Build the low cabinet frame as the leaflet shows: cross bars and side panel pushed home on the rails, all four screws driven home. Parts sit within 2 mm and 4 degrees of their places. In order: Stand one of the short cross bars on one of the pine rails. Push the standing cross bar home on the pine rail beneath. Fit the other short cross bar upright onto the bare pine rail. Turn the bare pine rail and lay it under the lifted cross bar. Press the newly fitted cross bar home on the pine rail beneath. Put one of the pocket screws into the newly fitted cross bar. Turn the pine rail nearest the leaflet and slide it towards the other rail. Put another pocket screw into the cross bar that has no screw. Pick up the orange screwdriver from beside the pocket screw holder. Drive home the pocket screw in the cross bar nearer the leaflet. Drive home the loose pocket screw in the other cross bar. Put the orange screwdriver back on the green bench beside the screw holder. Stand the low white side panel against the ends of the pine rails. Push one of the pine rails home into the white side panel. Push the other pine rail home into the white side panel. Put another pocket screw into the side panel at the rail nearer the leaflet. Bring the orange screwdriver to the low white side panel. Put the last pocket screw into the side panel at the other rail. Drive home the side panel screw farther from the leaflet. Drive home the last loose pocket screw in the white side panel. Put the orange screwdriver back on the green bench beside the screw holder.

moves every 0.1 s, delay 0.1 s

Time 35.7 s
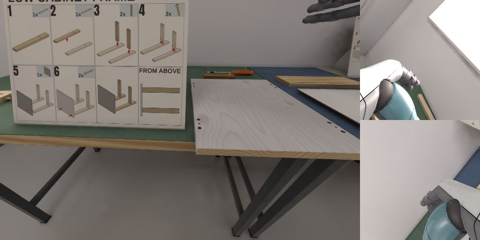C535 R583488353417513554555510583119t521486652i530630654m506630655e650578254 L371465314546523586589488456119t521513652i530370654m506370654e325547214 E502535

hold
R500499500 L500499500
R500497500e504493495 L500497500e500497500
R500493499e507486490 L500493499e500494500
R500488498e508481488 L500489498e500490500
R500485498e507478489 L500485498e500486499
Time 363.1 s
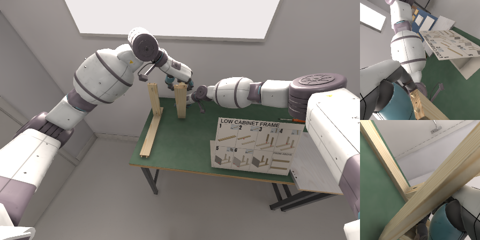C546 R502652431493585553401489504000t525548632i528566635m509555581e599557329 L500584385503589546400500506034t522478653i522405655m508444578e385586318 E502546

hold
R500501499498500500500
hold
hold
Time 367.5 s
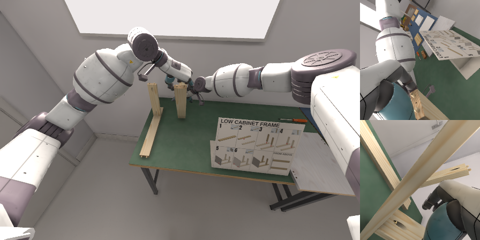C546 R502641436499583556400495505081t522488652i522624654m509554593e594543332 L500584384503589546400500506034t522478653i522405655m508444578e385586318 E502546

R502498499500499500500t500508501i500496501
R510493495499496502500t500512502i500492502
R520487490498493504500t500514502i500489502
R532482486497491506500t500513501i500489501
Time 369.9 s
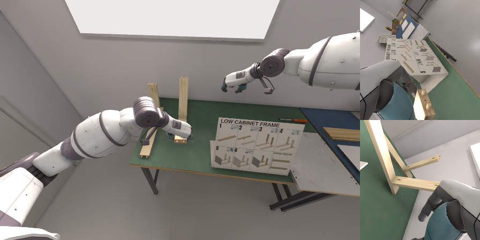C546 R571598403520583552405504530023t522527653i522588655m509554593e650518284 L500631345502594535400500507034t523478653i522405655m508444578e373610292 E502546

R513495497502514513500 L508543505497501500500e507513494
R512497499501513514500 L508542505497502500500
R512499502501513514500 L506540506
R512500505501512514500 L506537506498502500500
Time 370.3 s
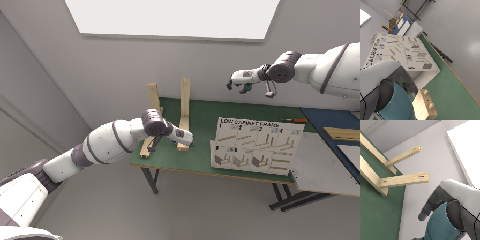C546 R576596402516585551413488548024t522527654i522588655m509554593e656524276 L503648346503595531400500509034t523479653i522405655m508444578e375615289 E502546

R511500505500511514500 L505536505498501500500
R509501505500509512500 L504534504498501500500e507509496
R506500505500507509500 L503532502e505507496
R504501503 L501529501498501500500
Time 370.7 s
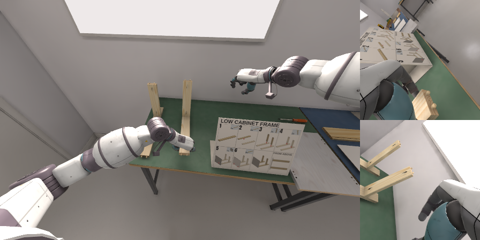C546 R579596403508587549426472561024t522527654i522588655m509554593e659529271 L505663348503596528401500510034t523479653i522405655m508444578e379620286 E502546

L501527500
L500523500
L500519499499500500500
L500514499t499474495
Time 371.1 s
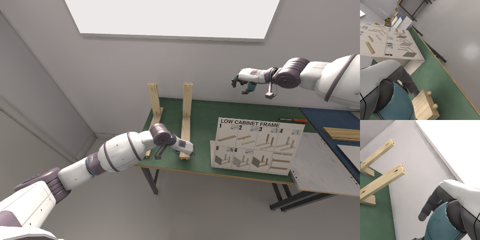C546 R580596404506587548429470563024t522527654i522588655m509554593e659530271 L506674348503596527401500511034t523479653i522405655m508444578e381623284 E502546

L500510499
L500507499
L500504500t500483497i502518497
L500502500t500496500i500504500
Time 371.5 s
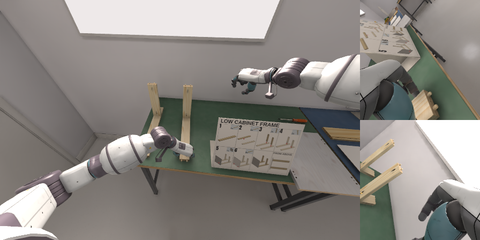C546 R580596404506587549429470563024t522527654i522588655m509554593e659530271 L506679348503596526401500510034t522479653i522405655m508444578e381625283 E502546

Lt501500500i500499500
Lt501500500
Lt501500500i501499500
Lt500501500
